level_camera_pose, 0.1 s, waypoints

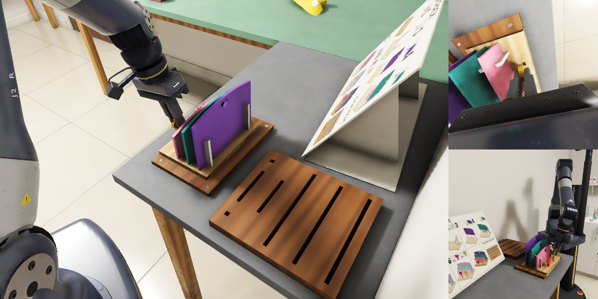R -131 447 559, 23 97 -1, -78 19 60, 7. Camera 516, -4 70 72, 100 6 0
R467612390523597499422519560007

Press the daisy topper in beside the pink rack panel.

R467612390523597499422519560000
